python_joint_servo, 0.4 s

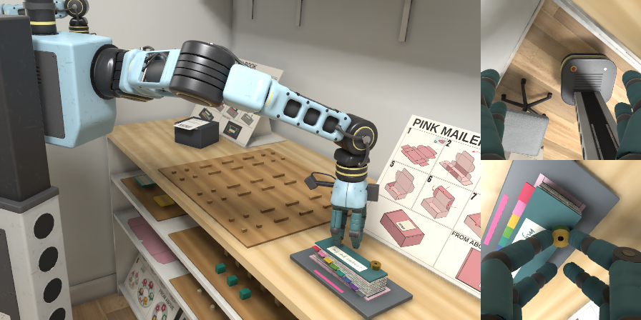R joints 69 129 -99 84 104 -64 -48, 87 -718 66, 0 -8 -100, 100 -1 0, 10, tips 18 -13 131, 19 13 131, -19 10 129, -19 -12 130. L joints 109 59 -91 114 -75 100 -34, 415 222 237, 0 0 -100, 0 -100 0, 112, tips 19 66 131, 19 -66 131, -19 -66 131, -19 66 131. Torso joints 659. Base. Camera -737 -813 538, 86 35 -36, 39 -92 4
right.servo_j([1.208, 2.257, -1.725, 1.461, 1.810, -1.115, -0.840])
right.gripper.move(0.010)
right.move_thumb(0.018, -0.013, 0.131)
right.move_index(0.019, 0.013, 0.131)
right.move_middle(-0.019, 0.010, 0.129)
right.move_ring(-0.019, -0.012, 0.130)
left.servo_j([1.897, 1.030, -1.589, 1.994, -1.307, 1.739, -0.586])
left.gripper.move(0.112)
left.move_thumb(0.019, 0.066, 0.131)
left.move_index(0.019, -0.066, 0.131)
left.move_middle(-0.019, -0.066, 0.131)
left.move_ring(-0.019, 0.066, 0.131)
torso.move(0.659)
base.move(0.000, 0.000, 0.000)

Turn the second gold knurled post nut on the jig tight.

right.servo_j([1.075, 2.237, -1.707, 1.450, 1.890, -1.133, 0.296])
right.gripper.move(0.009)
right.move_thumb(0.019, -0.012, 0.131)
right.move_index(0.020, 0.014, 0.131)
right.move_middle(-0.019, 0.014, 0.131)
right.move_ring(-0.019, -0.015, 0.131)
